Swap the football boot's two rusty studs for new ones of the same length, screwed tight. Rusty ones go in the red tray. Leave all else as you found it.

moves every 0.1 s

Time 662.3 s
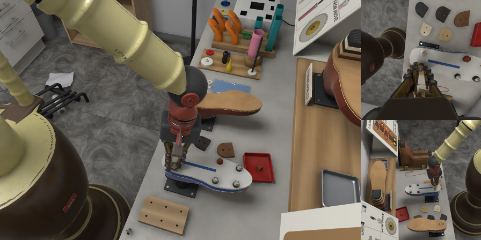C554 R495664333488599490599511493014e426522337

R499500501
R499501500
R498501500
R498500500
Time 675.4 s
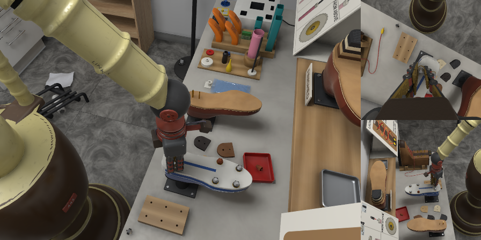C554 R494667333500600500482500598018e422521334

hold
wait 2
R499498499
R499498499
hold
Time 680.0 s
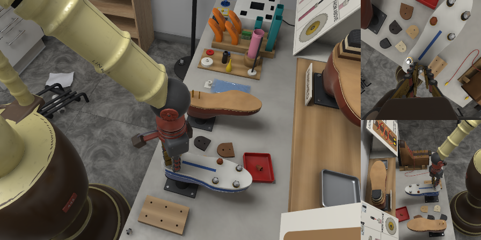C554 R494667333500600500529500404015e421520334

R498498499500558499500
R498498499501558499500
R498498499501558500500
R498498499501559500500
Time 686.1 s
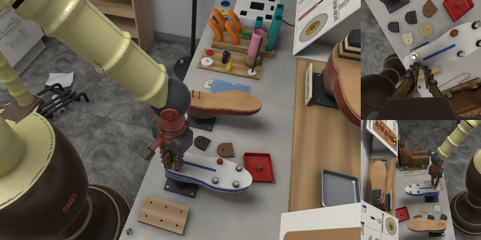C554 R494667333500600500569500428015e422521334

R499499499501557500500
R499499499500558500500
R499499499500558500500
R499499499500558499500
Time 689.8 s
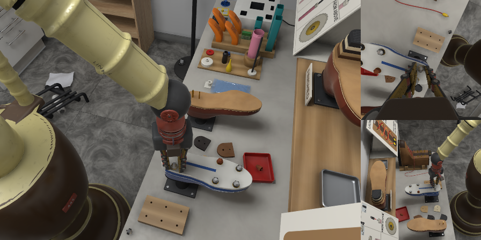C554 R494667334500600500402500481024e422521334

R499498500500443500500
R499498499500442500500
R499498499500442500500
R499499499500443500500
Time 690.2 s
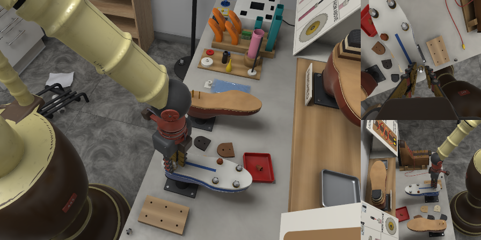C554 R494667333499600500446500416024e422521334

R499499499500443500500
R498498499500443500500
R498498500500442500500
R498498500500442500500
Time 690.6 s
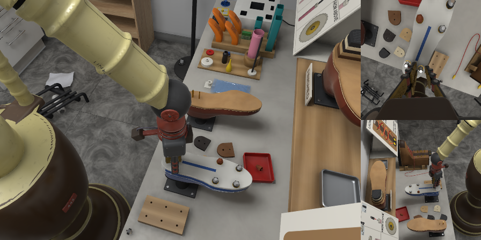C554 R494667333499600500523500403024e422521334

R499499500500443500500
R499499499500443500500
R499498499500443500500
R499498499500442500500
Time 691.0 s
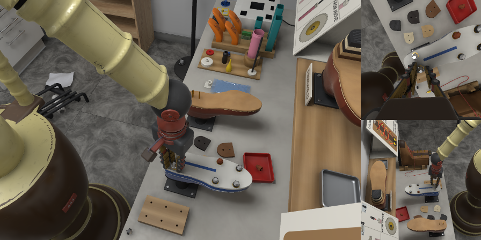C554 R494667333499600500585500448024e422521334

R499498500500442500500
R498498500500443500500
R498498500500443500500
R499498499500443500500
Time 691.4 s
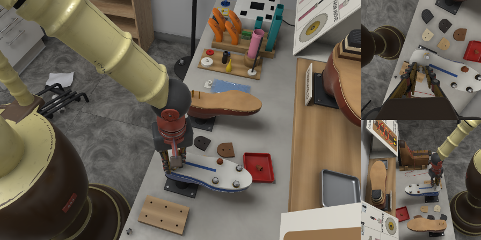C554 R494667334499600500597501525024e422521334

R499499499500446500500
R499499499500465500500
R498499500500485500500
hold
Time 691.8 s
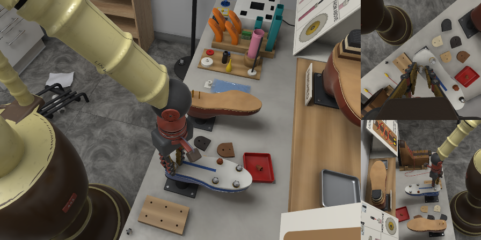C554 R494667333499600499578501563024e422521334

R499498500501500499476
R499498499
hold
hold
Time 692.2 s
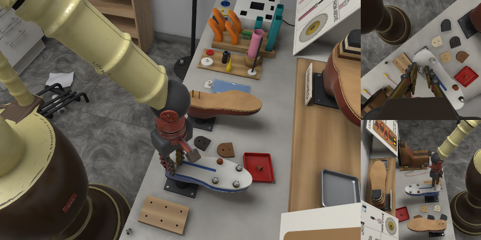C554 R494667333500600500578500562021e422521334

hold
hold
hold
hold
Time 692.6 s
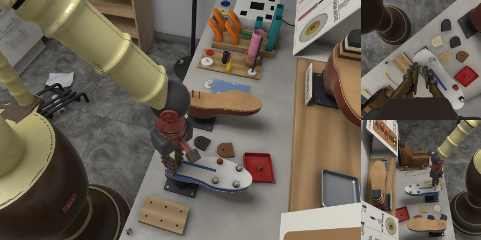C554 R494667333500600500578500562015e422521334

hold
hold
R499498500500504500500
R499498500500522500500
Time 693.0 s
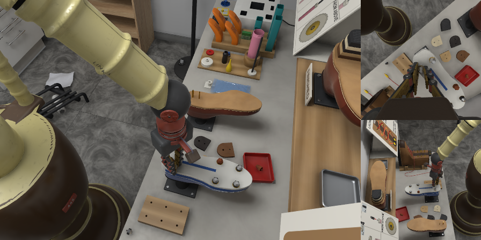C554 R494667333500600500581500559015e422521334

R499498500500542500500
R499498500500554500500
R499498500500556500500
R499498500500557500500
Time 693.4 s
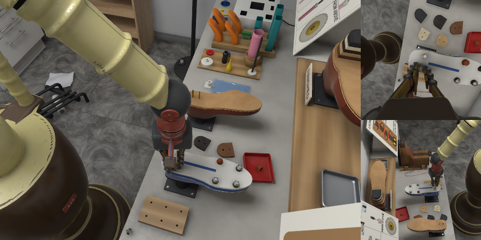C554 R494667333500600500600500490015e422521334

R499498500500557500500
R499498500500557500500
R499498500500557499500
R499498500500557499500
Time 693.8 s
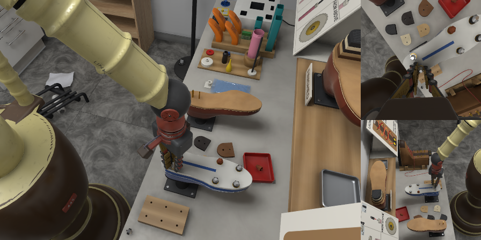C554 R494667333500600499563500422015e422521334

R499498500501557499500
R499498500501557500500
R499498500501557500500
R499498500500556500500
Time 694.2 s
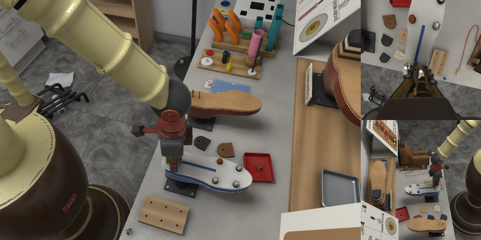C554 R494667333499600500489500401015e422521334

R499498499500556499500
R499498499500557499500
R499498499500557499500
R499499499500556500500
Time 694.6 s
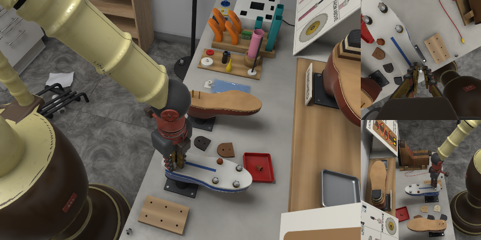C554 R494667334499600500422499438014e422521334

R499499499500554500500
R499499499500541499500
R499498499500526499500
R499498499500517500500
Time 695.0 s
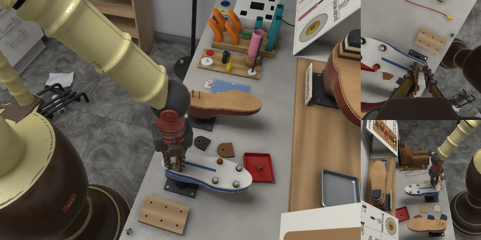C554 R494667334500600500401500484014e422521334

R499498499500515500500
R499498499499515499500
R499498499500515499500
R499498499500515500500
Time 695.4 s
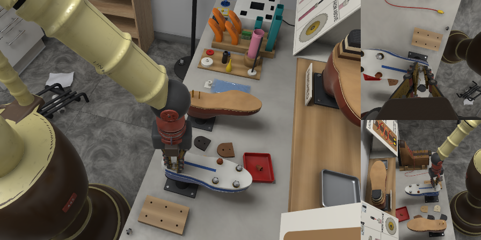C554 R494667334500600501400500505014e422521334

R499498499500515500500
R499498499499515500500
R499498499500516499500
R499499499500517500500
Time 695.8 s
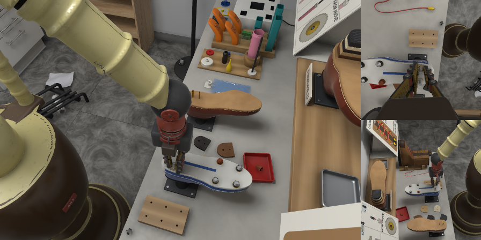C554 R494667334500600500403500524015e422521334

R499499499500516500500
R499499498499511500500
hold
hold
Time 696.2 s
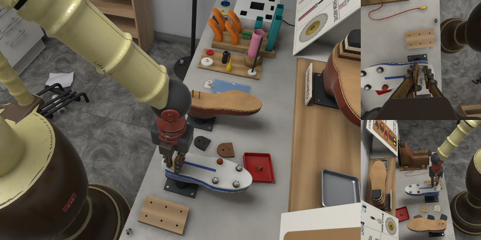C554 R494667333499600500406499535014e423521334

R500498499500500499500
hold
hold
R499498499500500500500
hold
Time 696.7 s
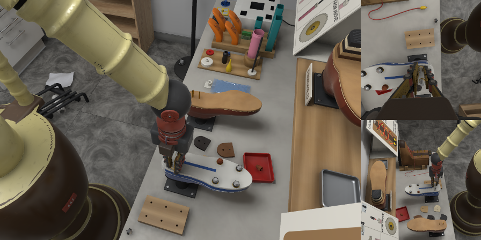C554 R494667333499600500406499535014e423521334

hold
hold
R499498500500500500515
hold
hold
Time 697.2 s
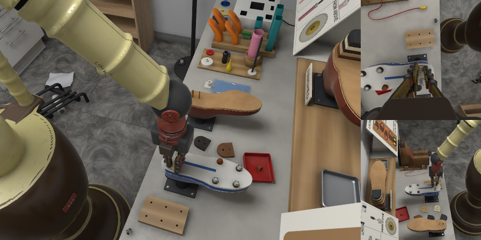C554 R494667333499600500406499535014e423521334

hold
hold
R498499499
hold
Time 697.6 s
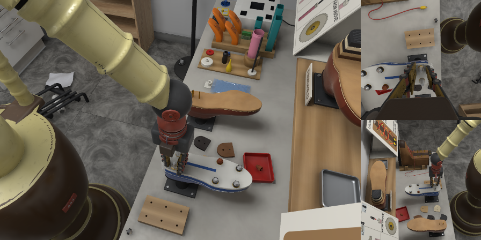C554 R494667334499600500406499535030e423521334

hold
R500493500500501499500
R504478500500503499500
R512464501500507499500
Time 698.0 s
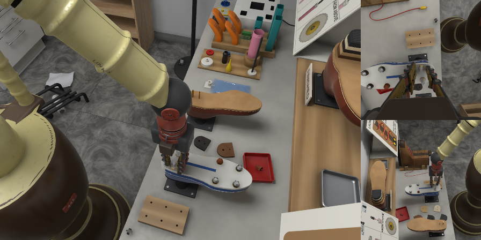C554 R495665334500600500407499537030e421520334

R524457502500512499500
R534462503500516500500
R544471504500518500500
R548484504500518500500
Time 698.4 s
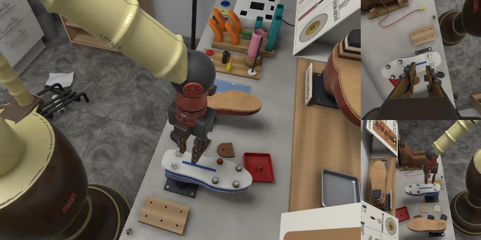C554 R508650335500600500416500555030e422518335

R547501504500517500500
R540512504500515499500
R531515503500512499500
R520510502500509498500
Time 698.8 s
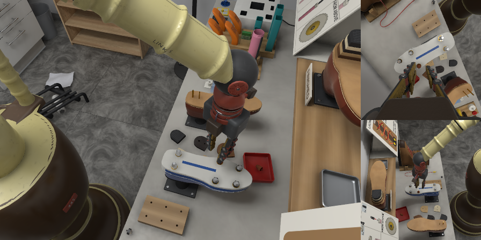C554 R525653336500600500430500571030e436526335

R508505500
hold
R498498499
hold
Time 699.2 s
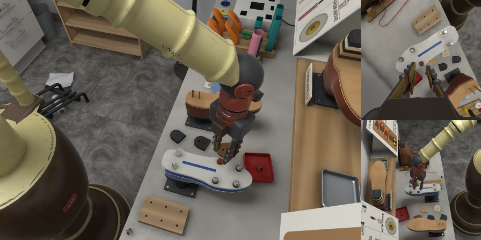C554 R528654336501600500433501574030e438528336

hold
R499509501501500501500
R499519501
R498525501
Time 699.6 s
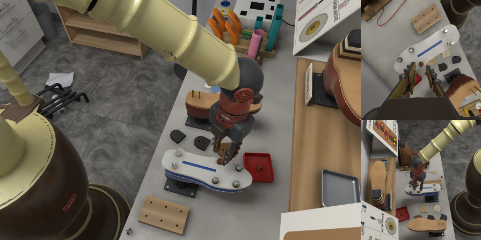C554 R528658337500600500433500574030e440530335

R499522500500499500500
R498516500
R498512500
R498506500
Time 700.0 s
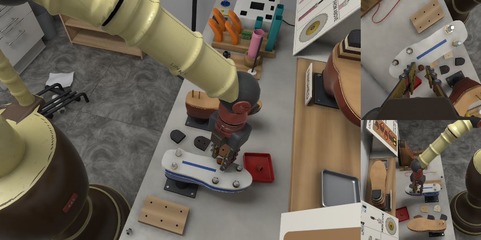C554 R528666337499600500432499573030e443533336

hold
hold
R499498499500500500470
hold
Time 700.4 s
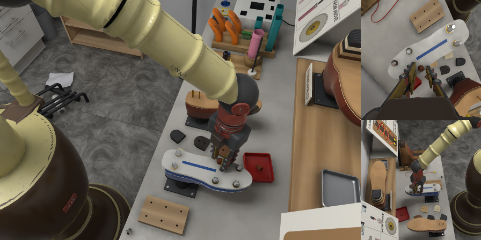C554 R528667337499600500432499573030e443533336

hold
hold
hold
hold
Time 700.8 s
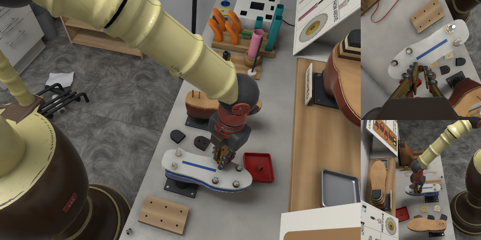C554 R528667337499600500432499573016e444534336

hold
hold
hold
hold
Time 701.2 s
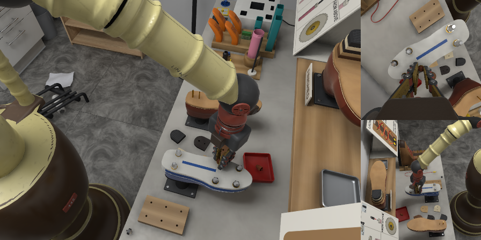C554 R528667337499600500432499573015e444534336

hold
hold
R499498499500491500500
R499498499500479500500
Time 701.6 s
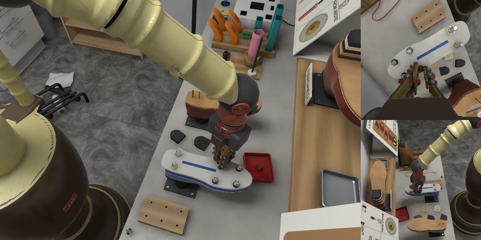C554 R528667337499600500427499568015e444534336

R499498499500463499500
R499498499500450499500
R499498499500443500500
R499498499500442500500
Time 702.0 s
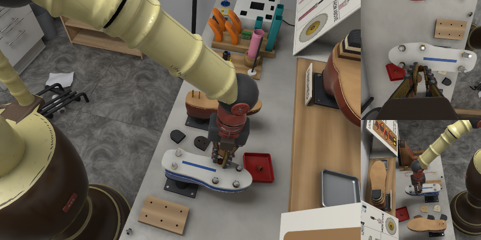C554 R527667337499600500400499507014e444534336

R499498499500442500500
R500498499500442499500
R500498499500442499500
R500498499500443499500
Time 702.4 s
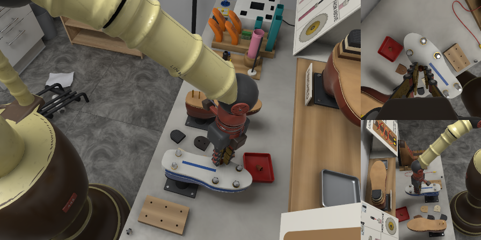C554 R527667337499600500425500434014e444534336

R500497499500443499500
R501497500500442499500
R501497500500442500500
R501497500500442499500
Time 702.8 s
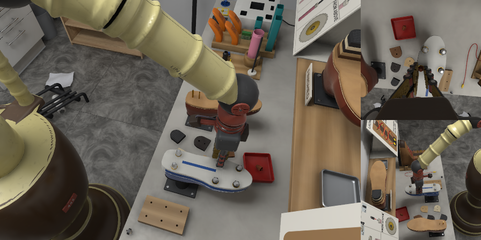C554 R527667337499600500495500400014e444534336

R501497500500442499500
R501497500501442499500
R501497500500442500500
R501497501500442499500
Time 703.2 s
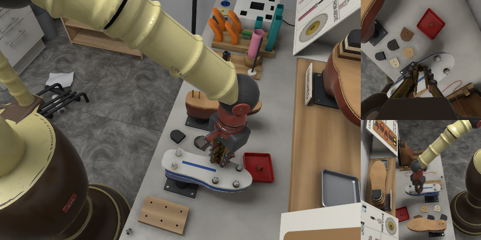C554 R527667337499600500568501427014e444534336

R500497501500442499500
R500497501501443499500
R500497501501443499500
R500497501501442499500
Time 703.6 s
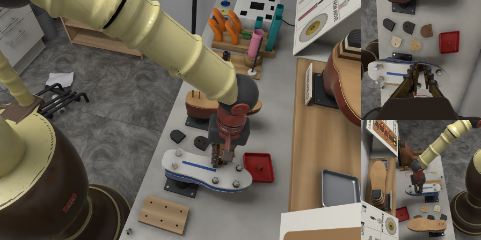C554 R527667337500600500600500497014e443533336

R500497501500442500500
R500497501500442500500
R499497501500442499500
R499497501501442499500
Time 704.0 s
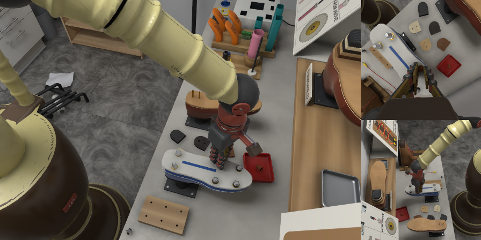C554 R528667337500600500572500570014e443534336

R499497501501442500500
R499497501501446500514
R499497501500464499509
R498497501500485499500
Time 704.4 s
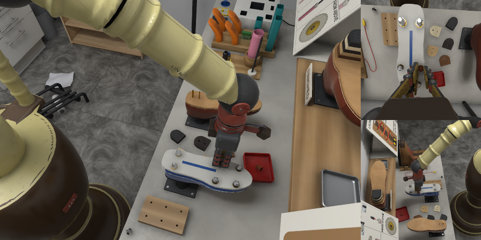C554 R528667337500600500519500598014e443533336

hold
hold
hold
hold
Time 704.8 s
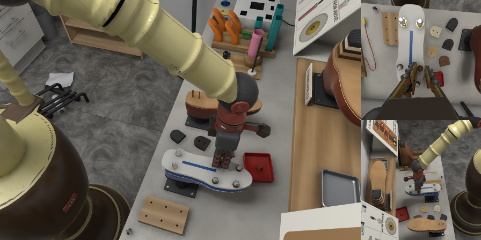C554 R528667337500600500518500598024e443533336

hold
hold
R499498499500522500500
R499498499500545500500
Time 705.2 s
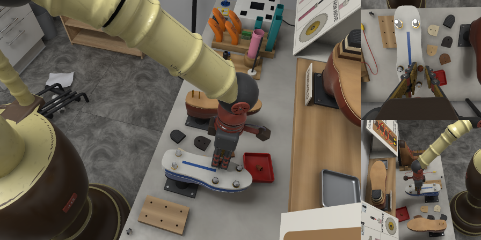C554 R528667337500600500536500593024e443533336

R499498499500558500500
R498498500500558500500
R498498500500558500500
R498498500500558500500
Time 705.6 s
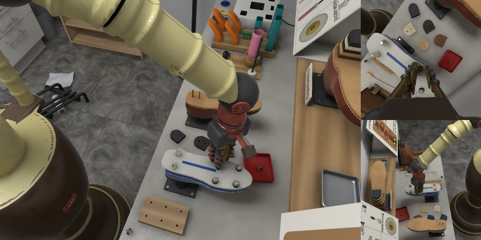C554 R528667337500600500593500538024e443533336

R499499499500558500500
R499499499500558500500
R499498499500558500500
R499498499500559500500
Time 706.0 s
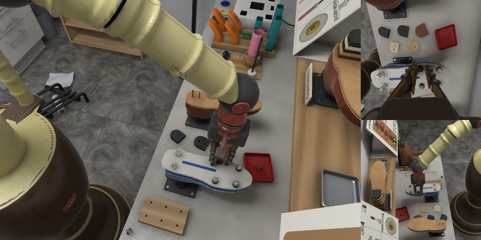C554 R528667337499600500591501459024e443533336

R498498499500559500500
R498498499500558500500
R498498500500558499500
R499498500500558499500
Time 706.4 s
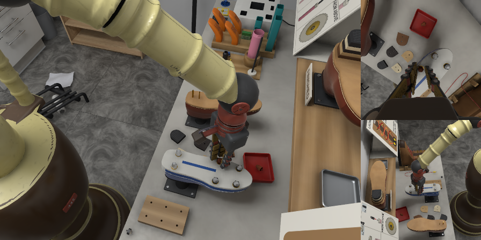C554 R528667337500600500533500405024e443533336

R498498500500558500500
R499498499501558500500
R499498499501558500500
R499498499500558500500
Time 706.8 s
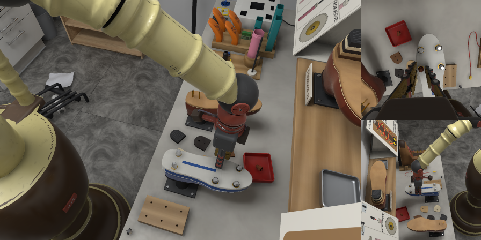C554 R528667337500600500454500411024e443533336

R498498499500558500500
R498498500500558500500
R498498499501559500500
R499498499500559500500
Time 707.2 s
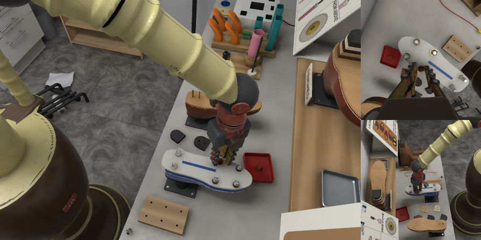C554 R528667337500600500404500473024e443533336

R499499499500558500500
R499498500500558500488
R498498500500558500500
R498498499500555500500
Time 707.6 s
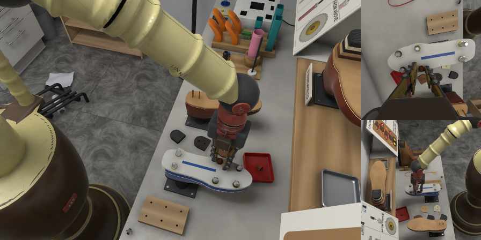C554 R528667337499600500414499550024e443533336

R498498499500536499500
R499498500500511499500
R499498500500480500500
R499498499500456500500
